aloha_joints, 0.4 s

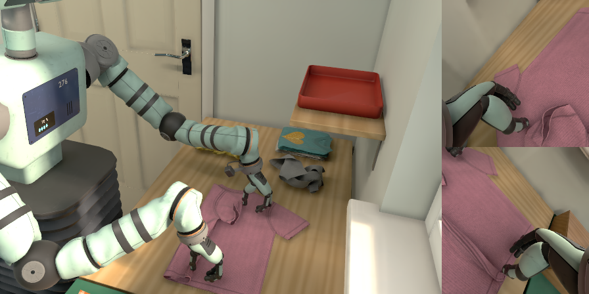R joints 44 19 -28 90 61 -117 78, 524 -109 37, -31 0 -95, 95 0 -31, 24, tips 12 21 105, 18 58 106, 4 58 105. L joints 48 17 -17 76 55 -110 62, 579 153 37, -31 0 -95, -95 -1 31, 26, tips 13 -20 104, 18 -59 105, 3 -59 105. Torso joints 227. Base. Camera 728 -653 723, -25 82 -52, 95 31 2
[0.833, 0.289, -0.302, 1.334, 0.958, -1.919, 1.075, 0.33, 0.013, -0.020, 0.104, 0.018, -0.059, 0.105, 0.003, -0.059, 0.105, 0.763, 0.327, -0.486, 1.575, 1.066, -2.046, 1.363, 0.30, 0.012, 0.021, 0.105, 0.018, 0.058, 0.106, 0.004, 0.058, 0.105, 0.227, 0.000, 0.000, 0.000]

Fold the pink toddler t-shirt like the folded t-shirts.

[0.874, 0.316, -0.324, 1.333, 0.846, -1.754, 1.022, 0.38, 0.013, -0.017, 0.104, 0.018, -0.061, 0.105, 0.003, -0.060, 0.105, 0.808, 0.357, -0.498, 1.576, 0.926, -1.885, 1.297, 0.33, 0.012, 0.020, 0.105, 0.018, 0.058, 0.106, 0.004, 0.058, 0.105, 0.227, 0.000, 0.000, 0.000]
